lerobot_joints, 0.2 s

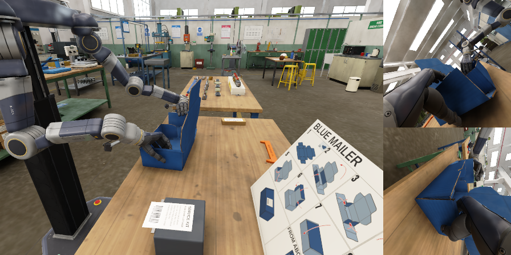R joints 46 6 -50 94 42 -61 -104, 501 -105 846, 62 -4 -78, 6 100 0, 3, tips 14 31 124, 21 50 124, 5 49 121, -12 50 119, -29 49 109. L joints 36 43 -31 26 108 -101 -123, 522 199 884, 23 -78 -59, 1 61 -80, 96, tips 15 12 123, 21 -106 124, 4 -107 125, -12 -107 122, -28 -103 103. Torso joints 639. Base. Camera 681 -725 1262, -11 91 -41, 99 11 0
{"right_j1.pos": 46.2, "right_j2.pos": 5.7, "right_j3.pos": -49.8, "right_j4.pos": 93.8, "right_j5.pos": 41.7, "right_j6.pos": -60.7, "right_j7.pos": -103.6, "right_grip.pos": 4, "right_thumb_x.pos": 14.0, "right_thumb_y.pos": 31.2, "right_thumb_z.pos": 123.8, "right_index_x.pos": 21.2, "right_index_y.pos": 50.0, "right_index_z.pos": 124.2, "right_middle_x.pos": 5.5, "right_middle_y.pos": 49.3, "right_middle_z.pos": 121.4, "right_ring_x.pos": -12.3, "right_ring_y.pos": 49.7, "right_ring_z.pos": 119.3, "right_little_x.pos": -29.0, "right_little_y.pos": 49.5, "right_little_z.pos": 109.3, "left_j1.pos": 36.5, "left_j2.pos": 42.5, "left_j3.pos": -31.0, "left_j4.pos": 25.6, "left_j5.pos": 107.9, "left_j6.pos": -101.2, "left_j7.pos": -123.2, "left_grip.pos": 100, "left_thumb_x.pos": 14.9, "left_thumb_y.pos": 11.9, "left_thumb_z.pos": 123.0, "left_index_x.pos": 21.3, "left_index_y.pos": -105.9, "left_index_z.pos": 124.1, "left_middle_x.pos": 3.9, "left_middle_y.pos": -106.7, "left_middle_z.pos": 125.2, "left_ring_x.pos": -12.5, "left_ring_y.pos": -107.3, "left_ring_z.pos": 121.8, "left_little_x.pos": -27.6, "left_little_y.pos": -103.3, "left_little_z.pos": 102.8, "t1.pos": 639.0, "forward.pos": 0.0, "left.pos": 0.0, "turn_left.pos": 0.0}

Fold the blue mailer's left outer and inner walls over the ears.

{"right_j1.pos": 46.3, "right_j2.pos": 5.6, "right_j3.pos": -49.7, "right_j4.pos": 93.1, "right_j5.pos": 42.4, "right_j6.pos": -60.5, "right_j7.pos": -104.0, "right_grip.pos": 0, "right_thumb_x.pos": 18.9, "right_thumb_y.pos": 59.2, "right_thumb_z.pos": 112.8, "right_index_x.pos": 20.5, "right_index_y.pos": 43.5, "right_index_z.pos": 121.4, "right_middle_x.pos": 4.9, "right_middle_y.pos": 38.8, "right_middle_z.pos": 114.6, "right_ring_x.pos": -11.7, "right_ring_y.pos": 46.4, "right_ring_z.pos": 117.4, "right_little_x.pos": -28.9, "right_little_y.pos": 48.9, "right_little_z.pos": 109.2, "left_j1.pos": 35.3, "left_j2.pos": 43.9, "left_j3.pos": -31.0, "left_j4.pos": 20.8, "left_j5.pos": 107.7, "left_j6.pos": -102.5, "left_j7.pos": -126.3, "left_grip.pos": 100, "left_thumb_x.pos": 15.3, "left_thumb_y.pos": 11.4, "left_thumb_z.pos": 122.8, "left_index_x.pos": 21.2, "left_index_y.pos": -106.1, "left_index_z.pos": 124.4, "left_middle_x.pos": 4.0, "left_middle_y.pos": -105.9, "left_middle_z.pos": 124.9, "left_ring_x.pos": -12.4, "left_ring_y.pos": -107.3, "left_ring_z.pos": 121.9, "left_little_x.pos": -28.2, "left_little_y.pos": -103.7, "left_little_z.pos": 102.1, "t1.pos": 638.8, "forward.pos": 0.0, "left.pos": 0.0, "turn_left.pos": 0.0}
